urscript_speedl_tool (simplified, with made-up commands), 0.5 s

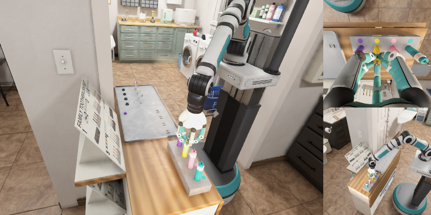R 154 500 565, 0 100 0, -60 0 -80, 18, tips 0 -16 147, 16 -5 147, 10 14 147, -10 14 147, -17 -5 147. Base. Camera 632, 5 53 85, 100 -9 0

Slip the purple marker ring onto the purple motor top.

speedl(in_tool([0.000, 0.000, 0.000, 0.00, 0.00, 0.00]), a=5)
rq_move(202)
set_thumb([0.000, -0.012, 0.000])
set_index([0.012, -0.003, 0.000])
set_middle([0.006, 0.007, 0.000])
set_ring([-0.006, 0.009, 0.000])
set_little([-0.010, -0.003, 0.000])
set_base([0.000, 0.000, 0.000])
